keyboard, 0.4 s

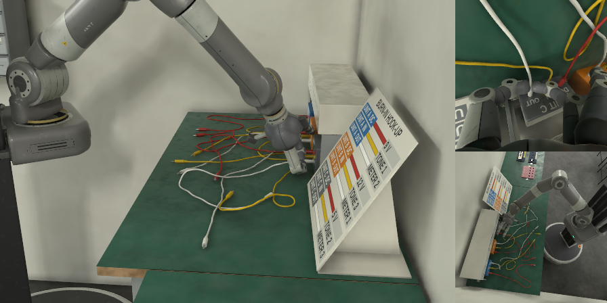R 207 539 1352, 45 84 30, 9 -37 92, 0, tips 0 -13 157, 30 114 165, 0 10 159, -30 118 163. Base. Camera 560, 0 35 94, 100 0 0

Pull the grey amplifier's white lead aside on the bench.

> d5 r1 s1 index 0 -10 6 ring 0 -2 2
